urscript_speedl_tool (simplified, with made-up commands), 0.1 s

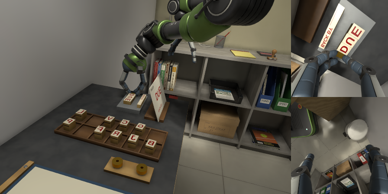R 204 239 987, 0 100 0, -69 0 72, 126, tips 0 -75 146, 12 74 147, -12 74 147. L -24 328 717, 0 100 0, -98 0 -20, 10, tips 0 15 145, 12 -14 146, -12 -11 146. Base. Camera 363, 3 44 90, 100 -8 0

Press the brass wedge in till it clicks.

right: speedl(in_tool([0.000, 0.000, 0.000, 0.00, 0.00, 0.00]), a=5)
right: rq_move(0)
right: set_thumb([0.000, 0.000, 0.000])
right: set_index([0.000, 0.000, 0.000])
right: set_middle([0.000, 0.000, 0.000])
left: speedl(in_tool([-0.002, 0.004, 0.002, 0.00, 0.00, 0.00]), a=5)
left: rq_move(255)
left: set_thumb([0.000, 0.000, 0.000])
left: set_index([0.000, 0.014, -0.005])
left: set_middle([0.000, 0.014, -0.001])
set_base([0.000, 0.000, 0.00])
